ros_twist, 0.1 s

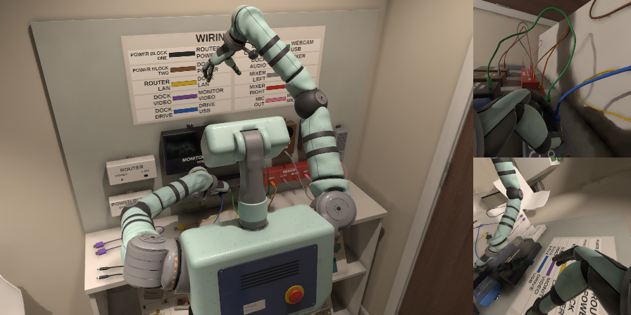R 529 -83 619, 45 -30 -84, 27 94 -19, 81, tips 13 -10 103, 18 89 104, 3 90 105. L 629 -92 100, 60 -3 -80, 5 100 -1, 7, tips 16 -25 91, 16 -51 92, 5 -38 53. Base. Camera -509 249 921, 82 -30 -48, -34 -94 1

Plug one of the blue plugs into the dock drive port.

right_twist: {linear: {x: -0.004, y: -0.002, z: 0.001}, angular: {x: 0.00, y: 0.00, z: 0.00}}
right_gripper: {position: 0.081}
right_thumb: {thumb_x: 0.000, thumb_y: 0.000, thumb_z: 0.000}
right_index: {index_x: 0.000, index_y: 0.000, index_z: 0.000}
right_middle: {middle_x: 0.000, middle_y: 0.000, middle_z: 0.000}
left_twist: {linear: {x: -0.044, y: 0.004, z: 0.054}, angular: {x: 0.00, y: 0.00, z: 0.00}}
left_gripper: {position: 0.010}
left_thumb: {thumb_x: 0.000, thumb_y: 0.012, thumb_z: -0.004}
left_index: {index_x: 0.004, index_y: -0.020, index_z: -0.002}
left_middle: {middle_x: 0.000, middle_y: 0.000, middle_z: 0.000}
cmd_vel: {linear: {x: 0.000, y: 0.000}, angular: {z: 0.00}}
